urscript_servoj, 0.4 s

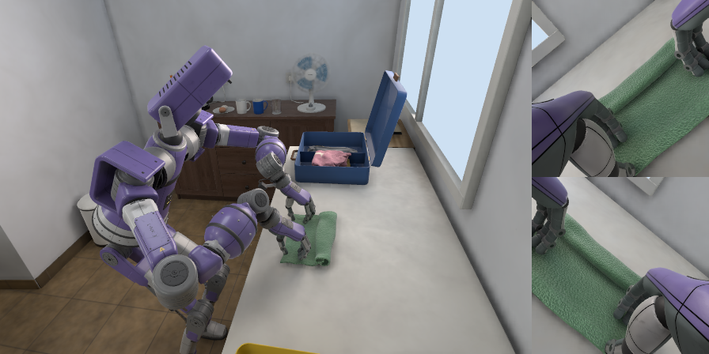R joints 92 45 -70 124 38 -83 64, 500 -97 17, 0 0 -100, 99 15 0, 29, tips 15 25 125, 21 68 125, 4 68 125, -13 69 121. L joints 99 41 -78 123 38 -85 73, 496 69 16, 0 0 -100, -99 12 0, 28, tips 15 -25 125, 21 -68 125, 4 -68 125, -13 -69 122. Torso joints 341. Base. Camera 631 -801 690, -24 84 -49, 97 23 -7
servoj([1.6034, 0.7861, -1.2137, 2.1667, 0.6647, -1.4547, 1.1174]) # right
rq_move(179) # right
set_thumb([0.015, 0.025, 0.125]) # right
set_index([0.021, 0.068, 0.125]) # right
set_middle([0.004, 0.068, 0.125]) # right
set_ring([-0.013, 0.069, 0.121]) # right
servoj([1.7269, 0.7131, -1.3668, 2.1529, 0.6623, -1.4754, 1.2662]) # left
rq_move(180) # left
set_thumb([0.015, -0.025, 0.125]) # left
set_index([0.021, -0.068, 0.125]) # left
set_middle([0.004, -0.068, 0.125]) # left
set_ring([-0.013, -0.069, 0.122]) # left
set_torso([0.341])
set_base([0.000, 0.000, 0.0000])

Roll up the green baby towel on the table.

servoj([1.5992, 0.7853, -1.2167, 2.1614, 0.6648, -1.4505, 1.1162]) # right
rq_move(196) # right
set_thumb([0.015, 0.028, 0.124]) # right
set_index([0.021, 0.064, 0.125]) # right
set_middle([0.004, 0.065, 0.125]) # right
set_ring([-0.013, 0.064, 0.121]) # right
servoj([1.7237, 0.7116, -1.3692, 2.1472, 0.6638, -1.4722, 1.2643]) # left
rq_move(202) # left
set_thumb([0.015, -0.029, 0.125]) # left
set_index([0.021, -0.062, 0.126]) # left
set_middle([0.004, -0.065, 0.126]) # left
set_ring([-0.013, -0.064, 0.122]) # left
